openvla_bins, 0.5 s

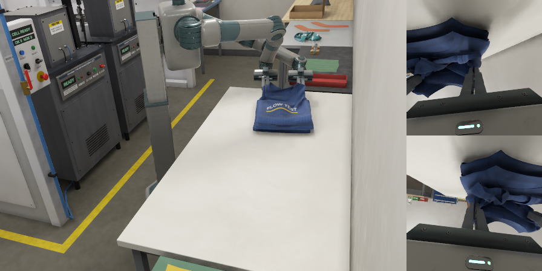R 327 -226 1938, -13 76 -64, 98 2 -18, 6. L 510 -223 1906, -13 72 -68, 98 2 -18, 4. Base. Camera 1687, -7 -87 -49

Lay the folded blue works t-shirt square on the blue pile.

128 131 134 110 128 132 0 129 131 134 107 128 132 0 128 128 128
